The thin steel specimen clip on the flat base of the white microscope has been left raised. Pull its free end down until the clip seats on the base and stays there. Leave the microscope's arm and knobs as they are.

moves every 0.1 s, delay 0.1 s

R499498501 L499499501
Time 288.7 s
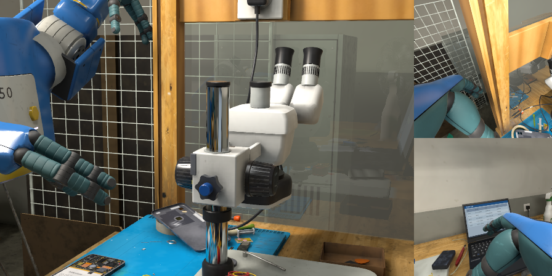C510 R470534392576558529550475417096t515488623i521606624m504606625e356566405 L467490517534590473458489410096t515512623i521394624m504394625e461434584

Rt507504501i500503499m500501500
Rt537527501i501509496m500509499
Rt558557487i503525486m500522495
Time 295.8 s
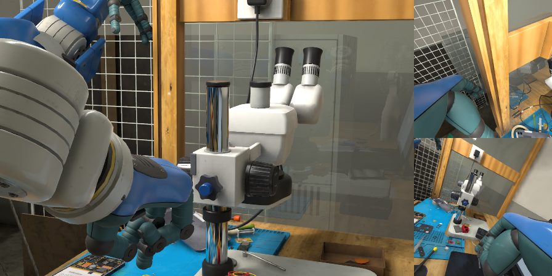C510 R490544363494590542573475564000t521544580i518548625m506544574e414514374 L467490517534590473458489410096t515512623i521394624m504394625e461434584

hold
hold
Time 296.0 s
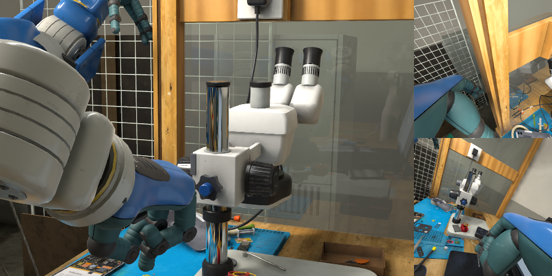C510 R490544363494591542573475564000t521544580i518548625m506544574e414514374 L467490517534590473458489410096t515512623i521394624m504394625e461434584

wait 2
R499497502
R499496502
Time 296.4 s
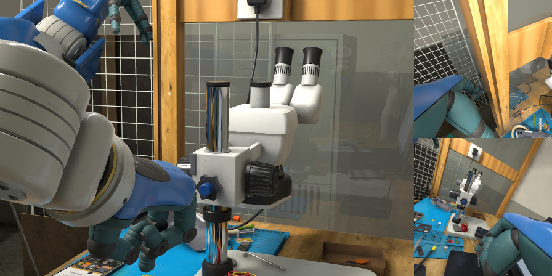C510 R490544363494591542573475564000t521544580i518548625m506544574e414515374 L467490517534590473458489410096t515512623i521394624m504394625e461434584

hold
hold
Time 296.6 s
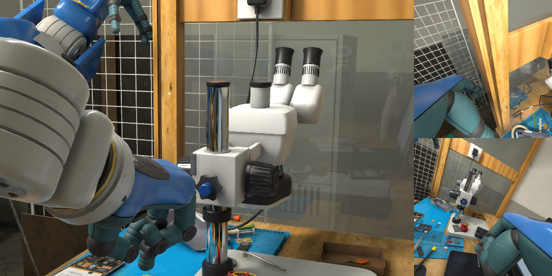C510 R490543363494591542573475564000t521544580i518548625m506544574e414514374 L467490517534590473458489410096t515512623i521394624m504394625e461434584

R499498502
hold
B500500501
B499501510
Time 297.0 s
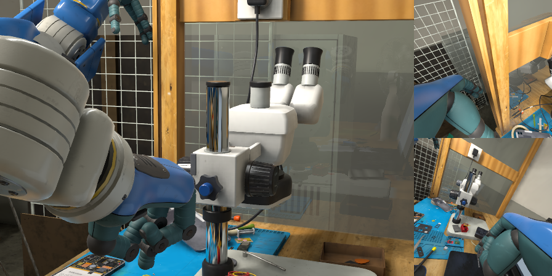C510 R490543363494591542573475564000t521544580i518548625m506544574e414514374 L467490517534590473458489410096t515512623i521394624m504394625e461434584

B498501523
B497502531
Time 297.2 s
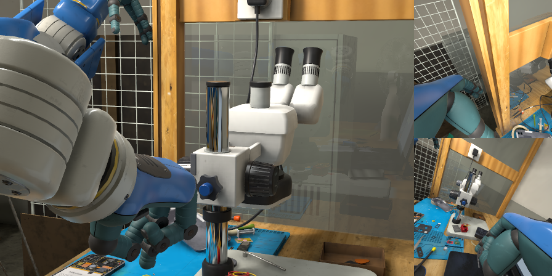C510 R493543365493591542571475566000t521544580i518548625m506544574e418514375 L466490518535590474459489409096t515512623i521394624m504394625e458434587

B497502526
B498501516
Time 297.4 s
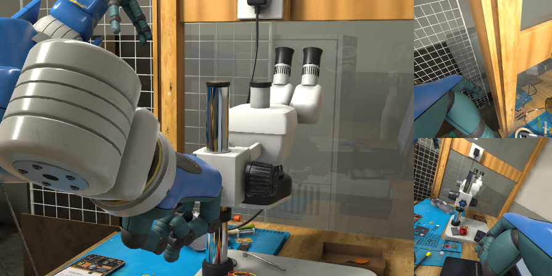C510 R499543371491591541568475569000t521544580i518548625m506544574e423514377 L465490523536590475464489408096t515512623i521394624m504394625e454434591

B499501516
B498501526
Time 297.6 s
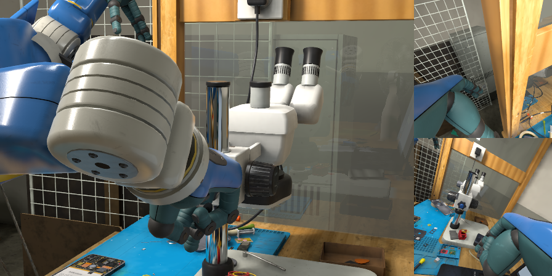C510 R501543374490591541567476570000t521544580i518548625m506544574e425514378 L465490526536590475465489407096t515512623i521394624m504394625e453434592

B497502531
B498501523
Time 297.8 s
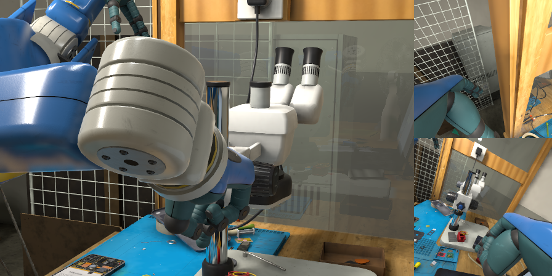C510 R506544379489591541564475573000t521544580i518548625m506544574e430514381 L464490528537590478469489405096t515512623i521394624m504394625e448434595

B499501514
B499502519
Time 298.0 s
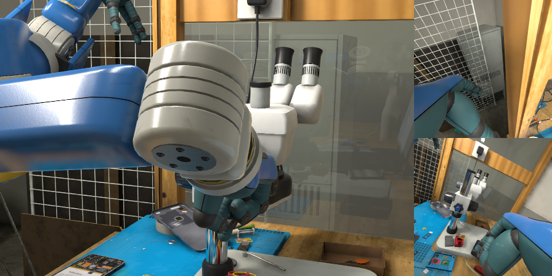C510 R510543384487591540562476575000t521544580i518548625m506544574e433514382 L463490532538590478472489405096t515512623i521394624m504394625e446434597

B498502529
B497502531
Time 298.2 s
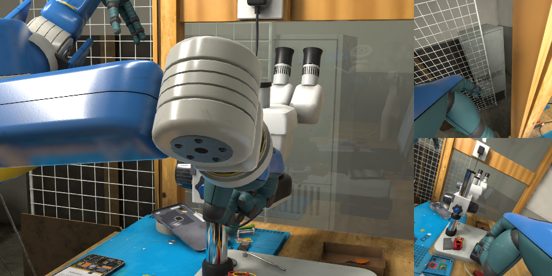C510 R513543388486591540559475576000t521544580i518548625m506544574e438514385 L462490534538590480475489404096t515512623i521394624m504394625e442434600

B498501520
B499502514
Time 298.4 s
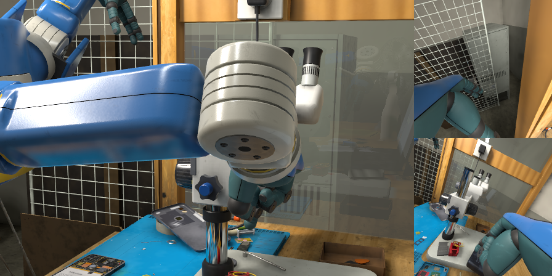C510 R518543394484591539556475579000t521544580i518548625m506544574e441514387 L460490538539590481479489403096t515512623i521394624m504394625e439434603

B499502521
B497503531
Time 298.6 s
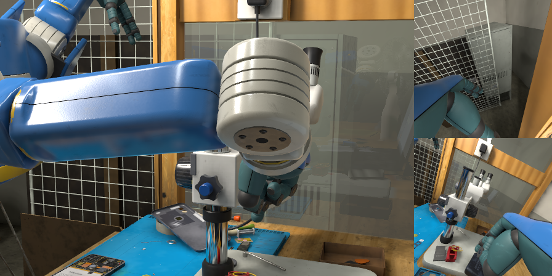C510 R520543397484591539555475580000t521544580i518548625m506544574e444514389 L459490540540590482481489402096t515512623i521394624m504394625e436434604

B497502528
B499501515
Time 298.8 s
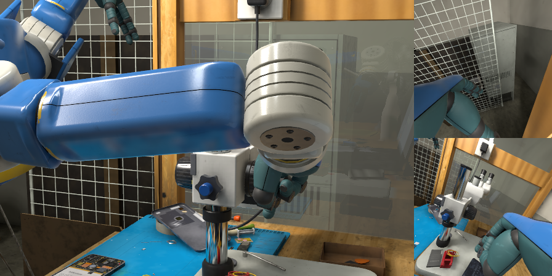C510 R525544404482591538551475582000t521544580i518548625m506544574e449514393 L458490544540590484485489402096t515512623i521394624m504394625e431434607

hold
hold
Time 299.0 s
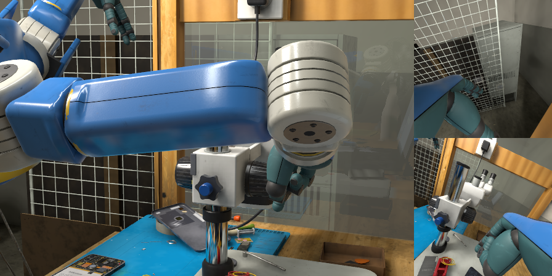C510 R526543407482591537550476583000t521544580i518548625m506544574e450514393 L457490546541590484487489402096t515512623i521394624m504394625e431434608

R500501499 L500499498
R500505506
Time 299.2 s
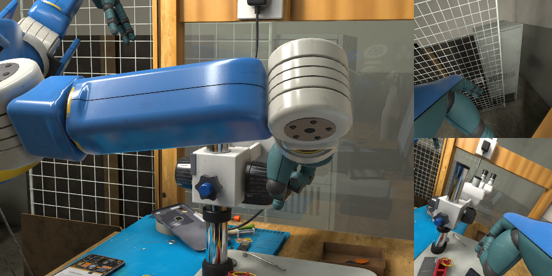C510 R526543406481591538550475583000t521544580i518548625m506544574e450514393 L457490546541590484487489401096t515512623i521394624m504394625e431434608

R500510513500500501500
R501519521
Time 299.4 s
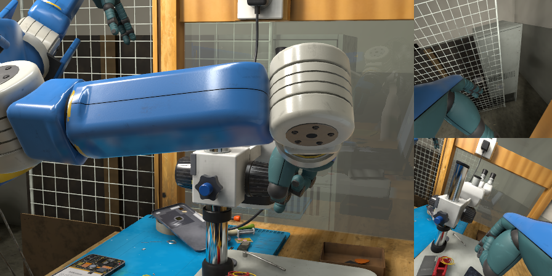C510 R526545407481591538550475583000t521544580i518548625m506544574e450516393 L457490545541590485487489401096t515512623i521394624m504394625e431434608

R502526525500501501500
R503536531501501501500
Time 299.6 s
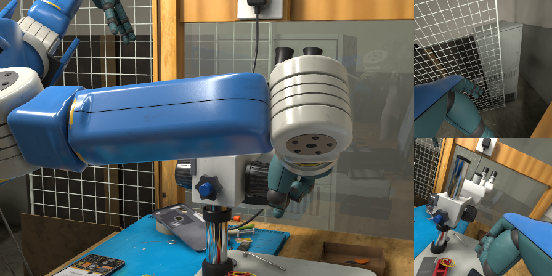C510 R527549411481590538550476583000t521544580i518548625m506544574e449519393 L457490546541590484487489401096t515512623i521394624m504394625e431434608

R503540535501501501500
R502539536
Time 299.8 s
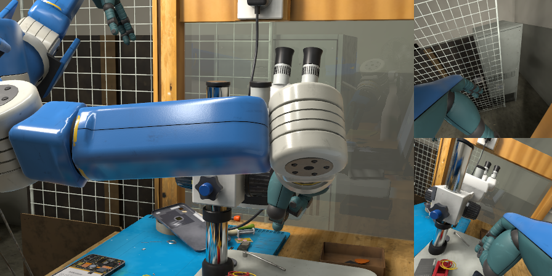C510 R527556417480590539551476583000t521544580i518548625m506544574e448524394 L457490546541590484487489401096t515512623i521394624m504394625e431434608

R501533533500500499500
R500525527
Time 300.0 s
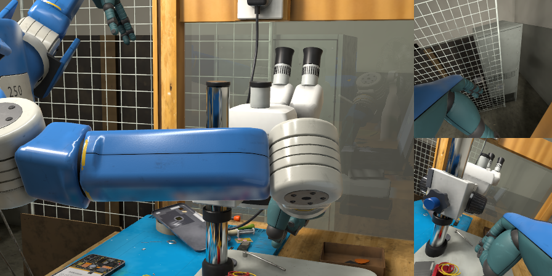C510 R528564424480590539551476583000t521544580i518548625m506544574e448528395 L457490545541590484487489401096t515512623i521394624m504394625e431434608

R499520522500500498500
R499513516499500498500
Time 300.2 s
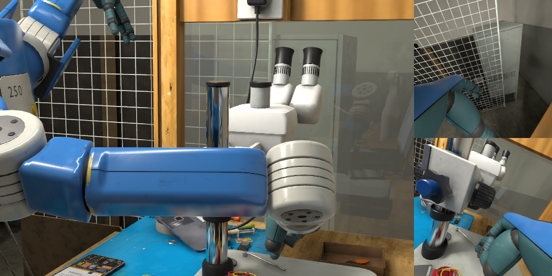C510 R528569429480590539551475583000t521544580i518548625m506544574e447530396 L457490546541590484487489401096t515512623i521394624m504394625e431434608

R498509511
R499503506
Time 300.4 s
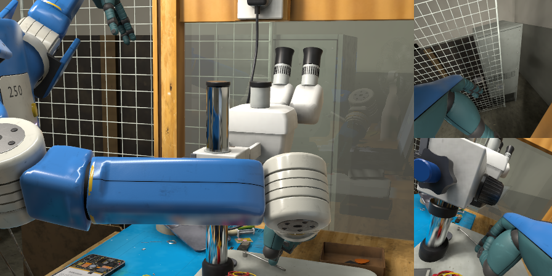C510 R528572432481591538550475583000t521544580i518548625m506544574e446532396 L457490545541590484487489401096t515512623i521394624m504394625e431434608

hold
hold
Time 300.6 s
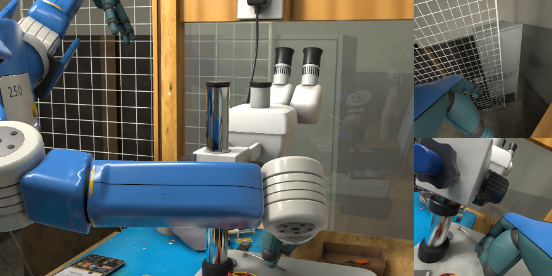C510 R528573433481591538550475583000t521544580i518548625m506544574e446532396 L457490545541590484487489401096t515512623i521394624m504394625e431434608

hold
R499498502
R498499504
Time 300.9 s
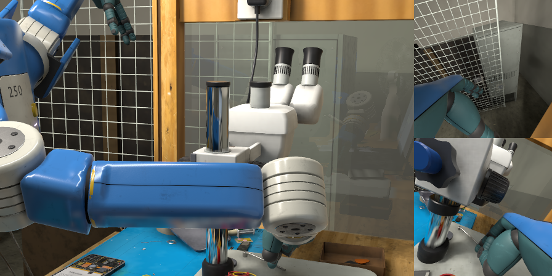C510 R528573433482591538550475583000t521544580i518548625m506544574e446532396 L457490545541590484487489401096t515512623i521394624m504394625e431434608

R498501506
R498501506
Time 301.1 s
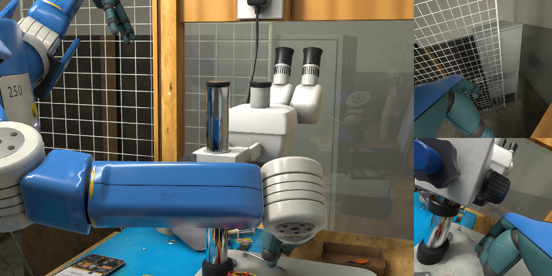C510 R528573434482591538550475583000t521544580i518548625m506544574e446532396 L457490545541590484487489401096t515512623i521394624m504394625e431434608

R498501507500499500500
R498500507
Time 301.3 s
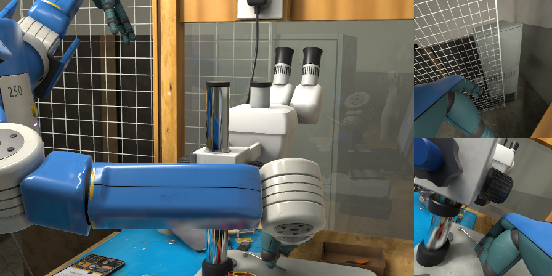C510 R528574435481591538550475583000t521544580i518548625m506544574e446533396 L457490545541590484487489401096t515512623i521394624m504394625e431434608

R498501507
R498501506
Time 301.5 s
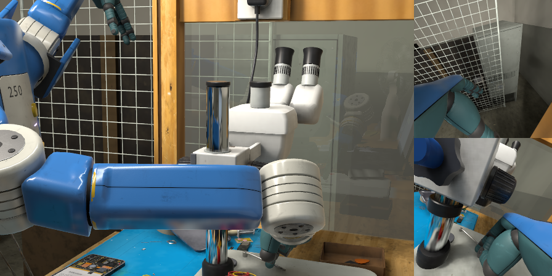C510 R527574436481591538550475583000t521544580i518548625m506544574e446533397 L457490545541590484487489401096t515512623i521394624m504394625e431434608

R498502506
R498503505
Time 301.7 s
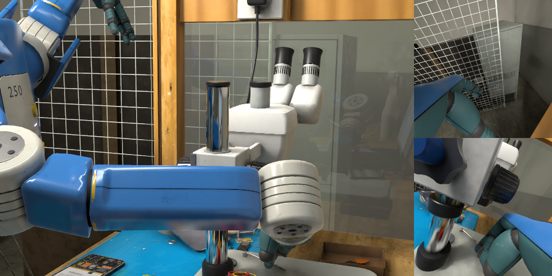C510 R527575437481591538550475583000t521544580i518548625m506544574e446533397 L457490545541590484487489401096t515512623i521394624m504394625e431434608

R499504503
R499504501
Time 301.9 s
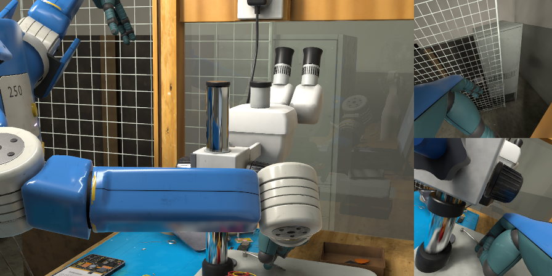C510 R527576438481591538550475583000t521544580i518548625m506544574e446534397 L457490545541590484487489401096t515512623i521394624m504394625e431434608

R499504501
R499498501
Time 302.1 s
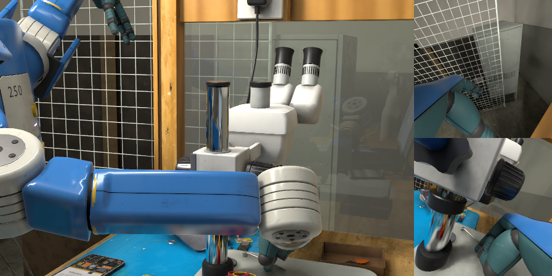C510 R527577438482591538549475583000t521544580i518548625m506544574e446534397 L457490546541590484487489401096t515512623i521394624m504394625e431434608

hold
hold
